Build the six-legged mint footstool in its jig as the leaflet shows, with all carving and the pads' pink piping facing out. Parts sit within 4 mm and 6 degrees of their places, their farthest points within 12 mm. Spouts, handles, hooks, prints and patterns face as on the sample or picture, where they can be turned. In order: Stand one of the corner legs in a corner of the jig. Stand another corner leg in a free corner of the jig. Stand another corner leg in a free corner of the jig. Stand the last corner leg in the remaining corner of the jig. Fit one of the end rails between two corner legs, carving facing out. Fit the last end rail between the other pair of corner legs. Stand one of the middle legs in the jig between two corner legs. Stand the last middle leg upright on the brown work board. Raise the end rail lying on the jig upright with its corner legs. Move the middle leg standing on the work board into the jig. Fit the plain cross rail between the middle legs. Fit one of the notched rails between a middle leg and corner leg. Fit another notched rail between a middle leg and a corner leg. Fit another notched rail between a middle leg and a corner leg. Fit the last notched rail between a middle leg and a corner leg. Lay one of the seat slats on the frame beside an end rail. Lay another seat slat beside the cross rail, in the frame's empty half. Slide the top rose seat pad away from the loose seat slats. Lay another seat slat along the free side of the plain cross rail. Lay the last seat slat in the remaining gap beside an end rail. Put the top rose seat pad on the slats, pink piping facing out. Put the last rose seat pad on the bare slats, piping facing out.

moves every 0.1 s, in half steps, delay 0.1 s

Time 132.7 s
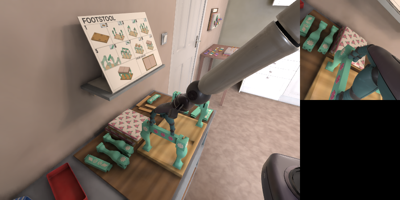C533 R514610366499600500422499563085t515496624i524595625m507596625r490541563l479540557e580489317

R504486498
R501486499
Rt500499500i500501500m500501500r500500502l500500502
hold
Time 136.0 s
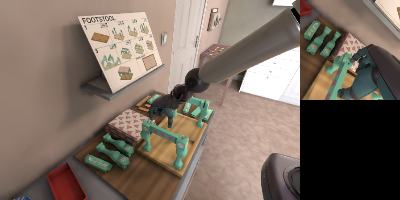C533 R511601364503600500415502553045t515505625i515587626m506544574r491541566l479539560e586487315

R446512485500454497500t500504500i500495500
R446520485500452500500t500504500i500496500e488528570
R447526487500452500500t500502500e485534576
R448530485500452500500i500498500
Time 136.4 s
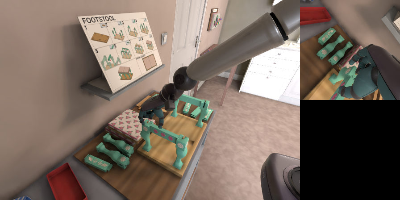C533 R501603362505600501404504527035t515512625i515581625m506544574r491541566l479539560e585490325

R450534487500454503500i500497500
R453538487500454503500t501508499i501490499m500500498r500500498l500500498
R454540488500454506500t500503500i500497500m500500499r500499500l500500499
R457544488499454504500t500500499i499503500m500500501
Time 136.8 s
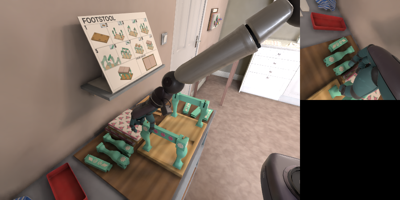C533 R492609360504600503400504500028t515516624i516574625m506544573r491541565l479539559e582497338

R458546489499454504500t500497500i499506501m500500501l500500501
R461548489499452504500
R463550490499452504500
R464550492499454504500
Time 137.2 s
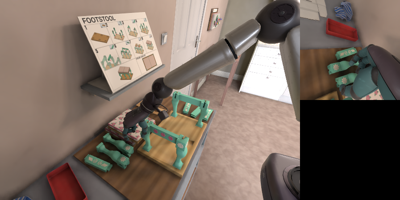C533 R485617358501600503404502472032t515515624i515579626m506544574r491540566l479539559e578509352

R464552492497454503500
R463552490499454501500
R466554490497452500500
R467554492497452500500
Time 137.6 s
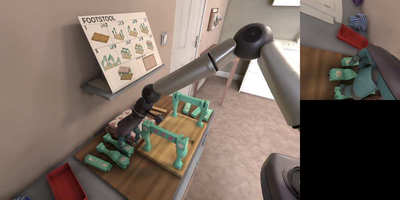C533 R478626356499600502415500447032t515514624i515579626m506544574r491540566l479539560e573523361

R471556493497454500500
R473558494499454499500
R476558494500456500500
R483554495501462499500
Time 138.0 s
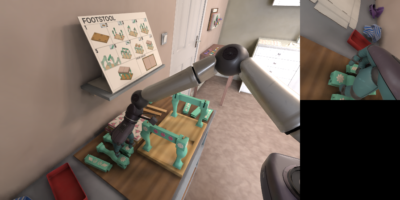C533 R473636355500600500433500426032t515514624i515579626m506544574r491540566l479539560e565537366

R490546496501470499500
R497530497501480499500
hold
R501504499
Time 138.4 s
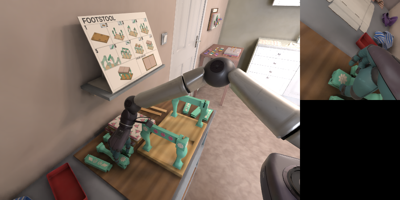C533 R471643355500600500446500416032t515514624i515579626m506544574r491540566l479539560e558548366

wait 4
R501498499
hold
R500498497
hold
R501498499
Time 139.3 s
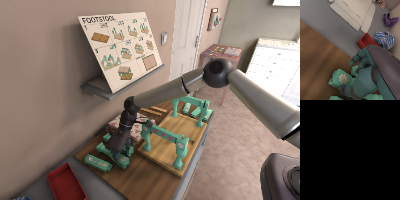C533 R471644354500600500447501415032t515514624i515579626m506544574r491540566l479539560e558548365

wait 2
R503516500499500501500
R503534500
R503546500499502501500
R501546499
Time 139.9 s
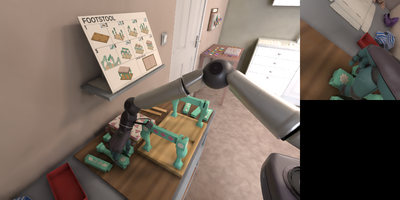C533 R471646355500600500447500415032t515514624i515579626m506544574r491540566l479539560e558550366

R501530499
R501516499
hold
Rt500506500i500494499
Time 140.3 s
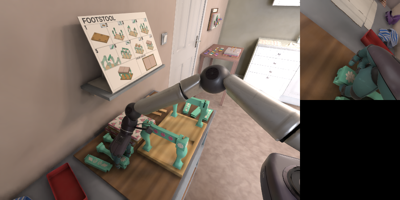C533 R471652355500600500446500416032t515514624i515579626m506544574r491540566l479539560e557554366

hold
Rt500506500i500494500
Rt500504500i500496500
Rt500504500i500496500
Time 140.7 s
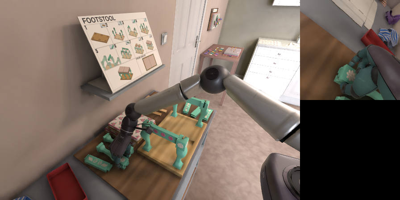C533 R471652355500600500446500416024t515519624i515574625m506543574r491540566l479539560e557554366

Rt500504500i500495500
Rt500501500i500498500
Rt500505499i501494499m500500499r499501498l500500499
Rt500506499i501493499m500500497r500500497l501500497
Rt501508498i501492498
Rm500500497r500500497
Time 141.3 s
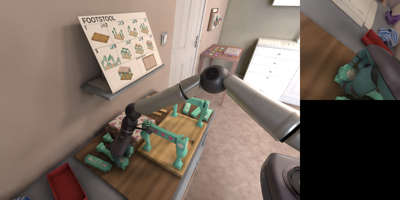C533 R471652355500600500446500416021t515522624i515571625m506543573r490540564l479539559e557554366

Rm500500497r500500497l500500497
Rt500508499m500500497
Rm500500497r500500497
Rm500500497l500501498
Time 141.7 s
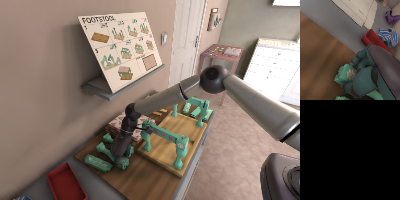C533 R471652355500600500446500416020t515522624i515571625m506543569r490540561l479539555e557554366

R500484500
R500456500501500501500m500501498r500501499
R500426500502500504500
R499406501503500506500m500501498r499501499l500501499
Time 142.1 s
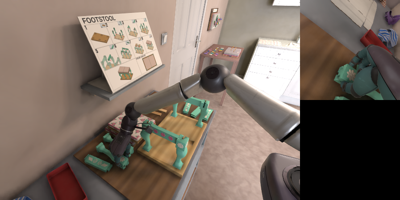C533 R471651355500600500446500416020t515522624i515571625m506544566r490540559l479540553e557553366

R499396501505500507500
R496390504505500507500
R492390506505500507500t501508499r500502499
R486390509506500508500
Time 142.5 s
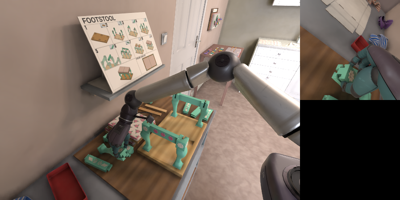C533 R470634355496600502446500416021t515522624i515571625m506545564r490541558l478541552e561542365

R479402514506500508500
R474418517506500511500
R475444515505500510500
R485470511
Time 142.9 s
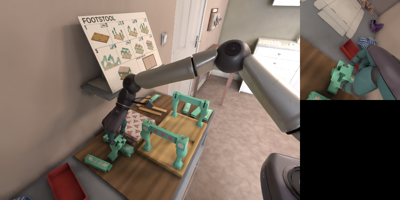C533 R467618357492600505446500416021t515522625i515571625m506545564r490543557l478541552e563533363

hold
R500494500501500501500
hold
hold
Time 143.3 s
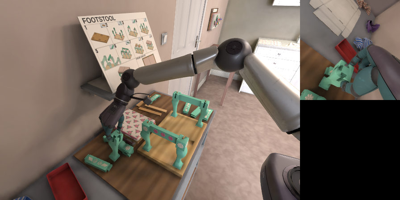C533 R464613359488599507446499416021t515522625i515571625m506545564r490543557l478541552e563532362

R513472504503500506500t501511498i501490499m500500501
R527444509508500510500t501521494i502480495r500499501l500500501
R545418525512502514500t503532489i505469489
R558408540518504513500t503534487i505467487m500500499r500500499l500500499
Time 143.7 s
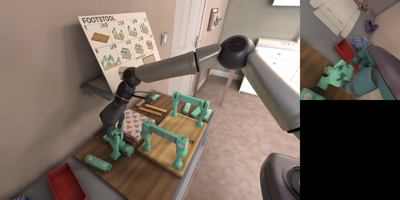C533 R465610360486599509446500416020t516523624i515571625m506545565r490542557l478541552e566529362

R571414559522506506500t503534488i503466487
R578426572521508498500t505533488i498466486l500501498
R584446583516508488500t508532488m500500499r500501499
R589462587515508481500t509533488
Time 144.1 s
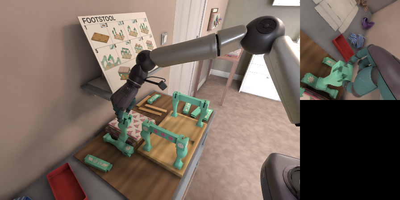C533 R476595369481596520444506418018t512524624i519570626m506545564r490542557l478541551e579517360

R590480591510508477500
R595492592506506476500
R595508592499506475500t501534487i506467487
R595520592492504476500
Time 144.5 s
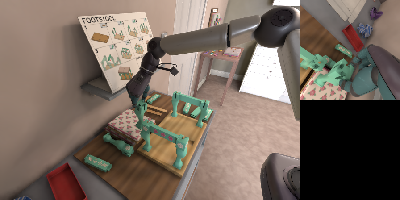C533 R491591385493596527442518421019t520524624i514570625m506545563r490543556l478542551e585513358

R592534589484500480500
R590546588477498484500t499534487
R583558581468496490500
R571564570464494497500
